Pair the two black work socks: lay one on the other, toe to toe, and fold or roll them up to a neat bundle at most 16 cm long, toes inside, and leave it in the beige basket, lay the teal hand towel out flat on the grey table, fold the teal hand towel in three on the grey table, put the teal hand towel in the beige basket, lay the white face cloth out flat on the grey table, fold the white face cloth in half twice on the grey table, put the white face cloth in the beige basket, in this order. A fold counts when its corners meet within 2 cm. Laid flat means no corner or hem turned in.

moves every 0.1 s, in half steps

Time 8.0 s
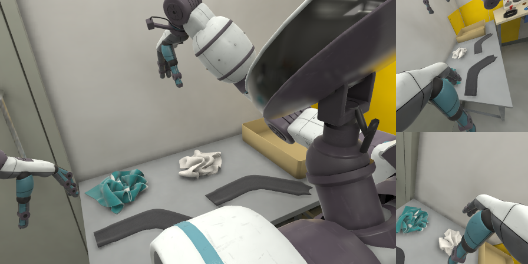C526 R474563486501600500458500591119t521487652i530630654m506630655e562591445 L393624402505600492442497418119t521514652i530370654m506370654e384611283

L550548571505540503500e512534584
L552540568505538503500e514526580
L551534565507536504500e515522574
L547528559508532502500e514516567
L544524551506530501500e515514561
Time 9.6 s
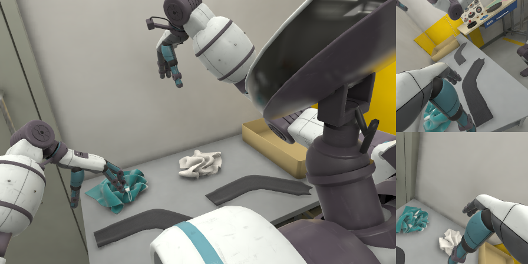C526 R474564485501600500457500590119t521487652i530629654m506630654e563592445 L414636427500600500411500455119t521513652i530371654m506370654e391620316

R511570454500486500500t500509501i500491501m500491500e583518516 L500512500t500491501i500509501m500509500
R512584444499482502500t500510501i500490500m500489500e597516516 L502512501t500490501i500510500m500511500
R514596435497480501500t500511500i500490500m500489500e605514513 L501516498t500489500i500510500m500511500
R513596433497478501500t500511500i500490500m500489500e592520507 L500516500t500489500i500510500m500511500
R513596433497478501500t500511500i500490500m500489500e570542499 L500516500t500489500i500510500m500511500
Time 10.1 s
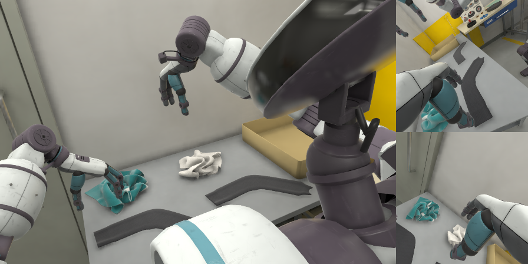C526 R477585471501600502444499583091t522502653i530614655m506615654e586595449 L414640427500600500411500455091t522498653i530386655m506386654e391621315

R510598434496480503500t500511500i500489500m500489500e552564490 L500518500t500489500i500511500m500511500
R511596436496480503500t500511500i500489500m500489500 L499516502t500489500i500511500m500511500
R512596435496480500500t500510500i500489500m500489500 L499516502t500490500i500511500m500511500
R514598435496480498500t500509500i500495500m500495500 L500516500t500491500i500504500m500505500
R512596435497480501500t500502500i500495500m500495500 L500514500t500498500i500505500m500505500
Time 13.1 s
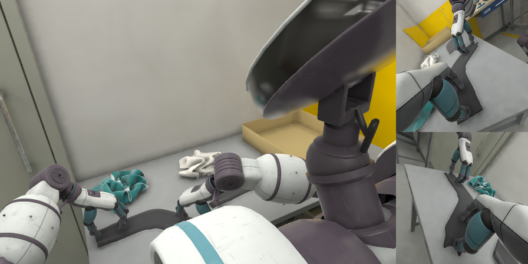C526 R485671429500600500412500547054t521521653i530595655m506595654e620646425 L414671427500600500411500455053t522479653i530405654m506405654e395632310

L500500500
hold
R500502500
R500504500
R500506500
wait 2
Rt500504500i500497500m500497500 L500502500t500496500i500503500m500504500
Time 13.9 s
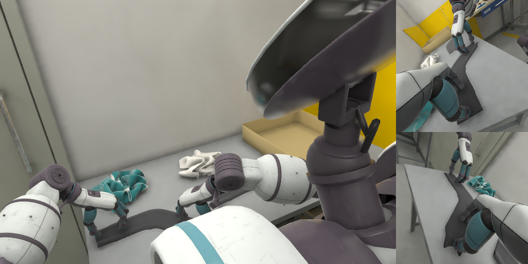C526 R485672429500600501412500547054t521521653i530595655m506595654e620646425 L414671427500600500411500455053t522479653i530405654m506405654e395632310

Rt500505500i500495500m500495500 L500504500t500495500i500504500m500505500
Li500504500m500505500
Rt500504500i500495500m500495500 Lt500496500i500504500m500505500
Rt500504500i500495500m500495500 L499500502t500497500i500504500m500505500
Ri500495500 Lt500497500i500504500m500505500
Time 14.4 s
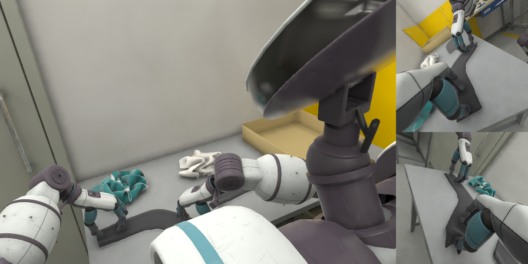C526 R485672429500600501412500547042t521526653i530589655m506589654e620646425 L414672427500600500411500455041t522473653i530411654m506412654e395633310

Rt500504500i500495500m500496500 Lt500497500i500504500m500505500
Rt500504500i500495500m500496500 Lt499497500i500504500m500505500
Rt500504500i500495500m500496500 Lt499496500i500504500m500505500
Rt500504500i500495500m500496500 Lt500496500i500504500m500505500
Rt500504500i500495500m500496500 Lt500496500i500504500m500505500
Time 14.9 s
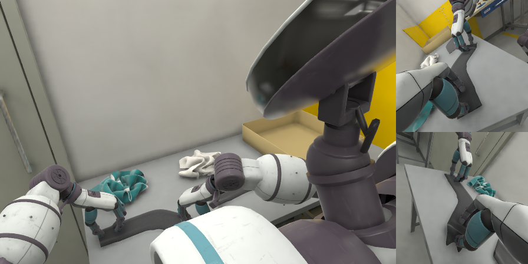C526 R485672429500600501412500547032t522530653i530582655m506583654e620646425 L414672427500600500411500455031t521469653i530416654m506419655e395633310

Rt500504500i500495500m500496500 Lt500496500i500504500m500505500
Rt500504500i500495500m500496500 Lt500496500i500504500m500505500
Rt500505500i500495500m500496500 Lt500496500i500504500m500505500
Rt500505500i500495500m500496500 Lt500496500i500504500m500505500
Rt500505500i500495500m500496500 Lt500496500i500504500m500505500
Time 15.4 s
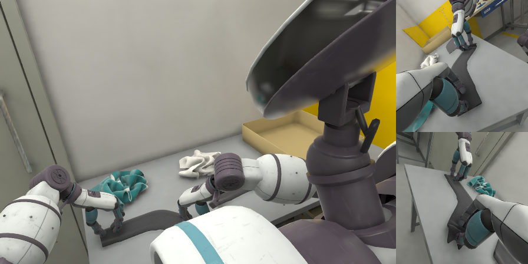C526 R485672429500600500412500547020t522535653i529575655m506577654e620646425 L414672427500600500411500455019t522464653i530422654m506427655e395633310

Rt500505500i500495500m500496500 Lt500496500i500504500m500505500
Rt500505500i500495500m500496500 Lt500496500i500504500m500505500
Rt500505500i500494500m500496500 Lt500495500i500504500m500505500
R502506501t500505500i500494500m500496500 Lt500495500i500505500
Rt500505500i500494500m500496501 Lt500495500i500505500
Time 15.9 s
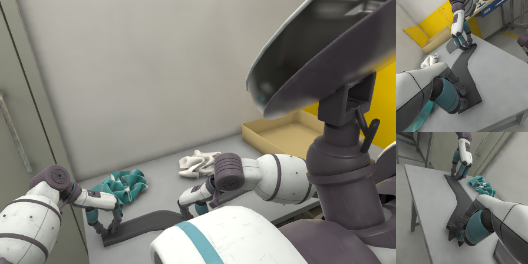C526 R485672429500600501412500547005t522543653i529567655m506570654e620646425 L414672427500600500411500455004t522456653i529429655m506435655e395633310

Rt500505500i500494499m500496500 Lt500495500i500505500
Rt500506500m500495500 Lt500495500i500505500
R500504500t500507500m500494500 L500498500t499495500
R500492500t500502499i500497499 L500486500t500497499i500502499m500501499
R500478500t500504498m500497499 L500472500t501487496i500509497m500505498
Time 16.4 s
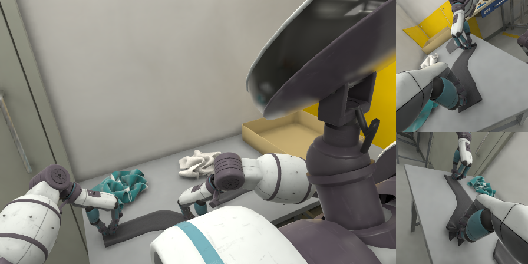C526 R485671429500600500412500547000t522545655i530565655m506565655e620645425 L414671427500600500411500455000t521451654i530434655m506435655e395632310

R500466500t501518494i500488496m500495497 L500464500t503476490i499517493m500508496
R500464500t503531489i499481492m500492495 L500466500t504468485i499522490m501510495
R500476500t504539483i498474488m501489494 L500478500
hold
Rm501491495 L500500500m500507496
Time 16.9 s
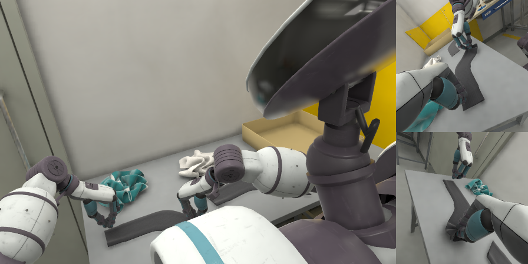C526 R485665429500600500412500547000t522548654i531564655m506561653e619643427 L414664427500600500411500455000t521447652i530436654m507439653e394630311

Rt504537484
hold
hold
hold
L516494499500502500500t504474488i499519491m500505497
L532488498500504500500t502493496i499501498m500491500
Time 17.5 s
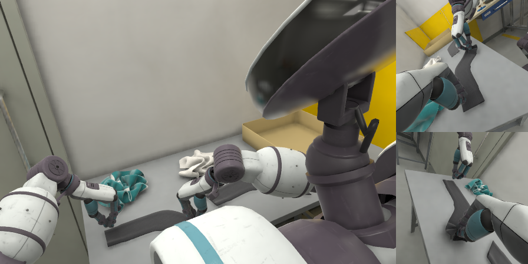C526 R485665429500600500412500547000t522549654i531565656m505561653e618643427 L416664427500600500410500456000t520447652i527435654m506440653e394630311

L544482497500506500500t501519501i501484501m499471504
L541484498500508500500t503525502i504473501m499468503
L527490500t501531502i501477501m500477501
Li501483500m501488499
Lt499511500m501495499
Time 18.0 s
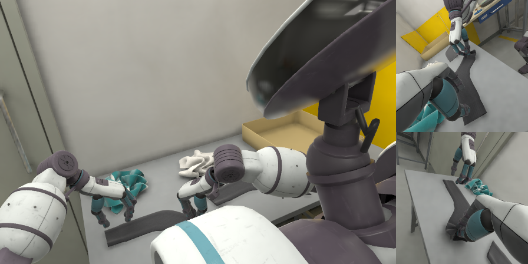C526 R485665429500600500412500547000t522549654i531565656m505561653e618643427 L423661427500600500409500460049t521477653i530408655m506406655e395631312

L498500499
hold
hold
hold
L500518500
L500534500
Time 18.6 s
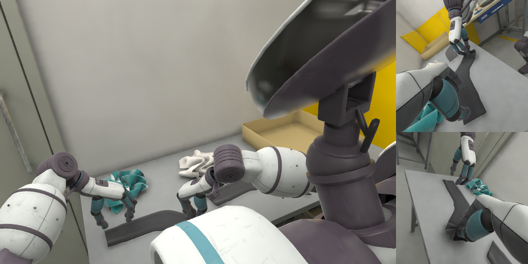C526 R485665429500600500412500547000t522549654i531565656m505561653e618643427 L423662427500600500409500460054t521479653i530405655m506405654e395631312

L500546500
L500542500
L500536500
L500524500
L500512500
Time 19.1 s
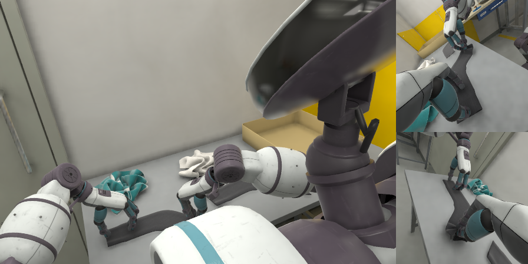C526 R485665429500600500412500547000t522549654i531565656m505561653e618643427 L423672427500600500409500460054t521479653i530405655m506405654e397634311

hold
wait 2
L500504500
L500506500
hold
hold
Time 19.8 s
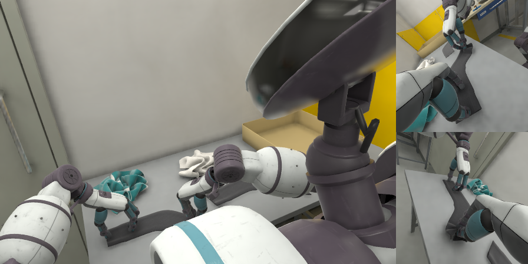C526 R485665429500600500412500547000t522549654i531565656m505561653e618643427 L423673427500600500409500460054t521479653i530405655m506405654e397635311

hold
L500502500t500495500i500505499m500503500
L500504500t500493500i500506499m500505500
Li500506500
Lt500495500i500504500m500505500
Lt500496500i500504500m500505500
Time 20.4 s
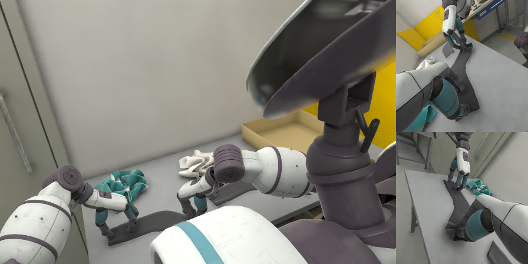C526 R485665429500600500412500547000t522549654i531565656m505561653e618643427 L423673427500600500409500460041t521473653i530412655m506410654e397635311

Lt500496500i500505500m500505500
Lt500496500i500505500m500505500
Lt500495500i500505500m500505500
Lt500495500i500505500m500505500
Lt500495500i500505500m500505500
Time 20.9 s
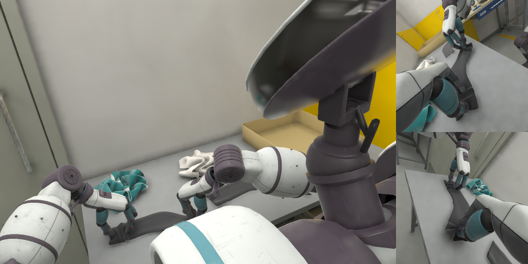C526 R485665429500600500412500547000t522549654i531565656m505561653e618643427 L423673427500600500409500460028t521467653i530419655m506418654e397635311

Lt500495500i500505500m500505500
Lt500495500i500505500m500505500
Lt500495500i500505500m500505500
Lt500495500i500506500m500505500
Lt500494500i500506500m500505500
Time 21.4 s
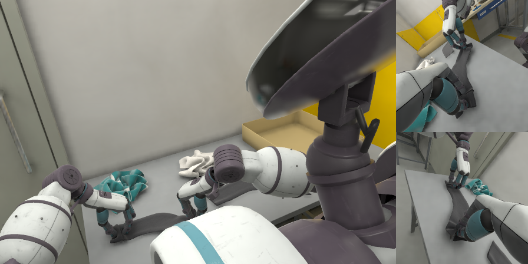C526 R485665429500600500412500547000t522549654i531565656m505561653e618643427 L423673427500600500409500460014t521460654i530426655m506425655e397635311

Lt500494500i500506500m500505500
Lt500494500i500506500m500505500
Lt500494500i500507500m500505500
Lt500494500i500508500m500505500
Lt500493500i500508499m500505500
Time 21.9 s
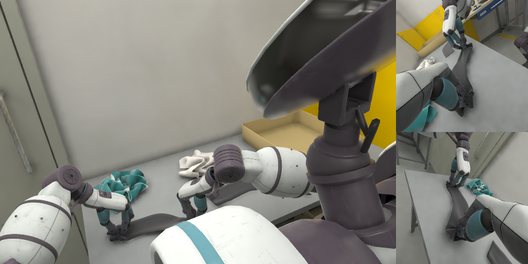C526 R485665429500600500412500547000t522549654i531565656m505560653e618643427 L423673427500600500409500460001t521454654i530434656m506432655e397635311

Lt500492499m500506499
Lt500495499m500506500
Lt501489497i499508498m500502499
L500502500t502476492i498517494m500506497e496494498
L500490500t504464485i498525489m501510494
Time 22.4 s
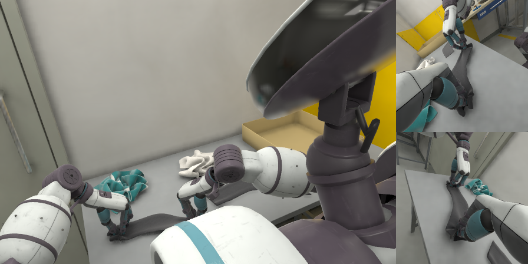C526 R485665429500600500412500547000t522549654i531565656m505560653e618643427 L423672427500600500409500460000t521454655i530436655m506436655e397635311

L498476499t505459482i498527488m501511494
L500464500
L500462500
L500476500
hold
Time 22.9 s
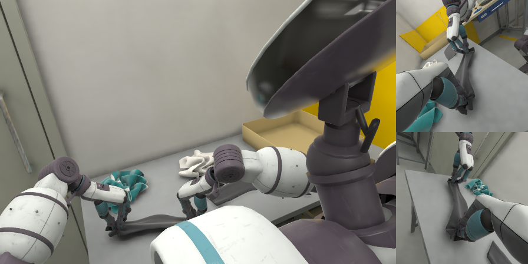C526 R485665429500600500412500547000t522549654i531565656m505560653e618643427 L423665427500600500409500460000t520452654i530437655m507437654e395632311

hold
hold
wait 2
R513482506 L505480507
R528462511 L514458513
R549438524 L524434523
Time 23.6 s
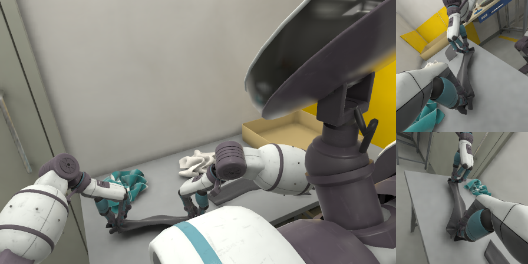C526 R487661430500600501412500547000t522549654i531565656m505560653e621641427 L424662428500600500409500460000t520452654i530437655m507437654e395631313

R564430529 L535426528
R580438541e576446508 L553434537500498500500
R589458546 L572456544
R596480554498498499500 L585480548500496500500
R596494558 L593492552500496500500e526506560
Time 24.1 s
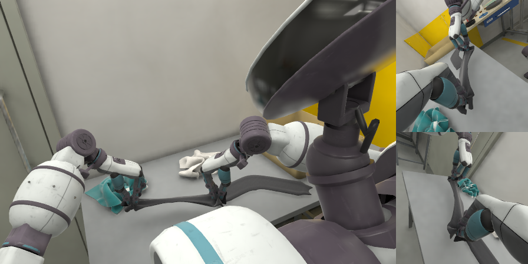C526 R507648440500600501411500546000t522549654i531565656m505561653e640630427 L438649437500600500409500458000t520452654i530437655m507437654e399629326

R598502559498498499500 L594498553500496500500
R599502557 L594500553500496500500
R599500557500498500500 L594500553500496500500
R598500559500498500500e591444460 L594500553502496501500
R598500559 L594500553503496499500
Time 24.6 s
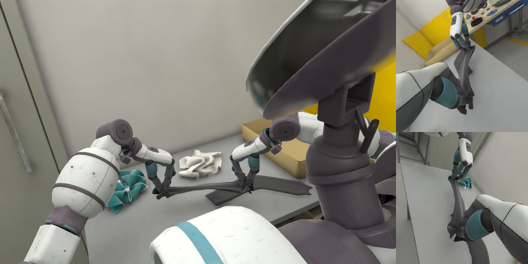C526 R530649453500600500411500545000t522549654i531565656m505561653e665619418 L460648449500600499410500455000t520452654i530437655m507437654e408631342

R598500559500498500500 L594500553503496499500
R597502556 L594502553500496500500
R598500559500498500500 L594500553500496500500
R598502559 L594500553502494501500
R598500559 L594500553
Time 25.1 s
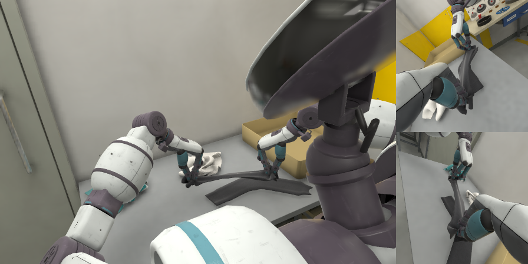C526 R554649467500600500410499543000t522549654i531565656m505561653e682605407 L484648462500600499412500452000t520452654i530437655m507437654e421632359

R597500556500498500500 L593502552502496501500e554494558
R595500556 L591500551501496498500e553492555
R581502549 L576500544
R560502536 L558502533502496501500
R532500520499500497500 L530500517
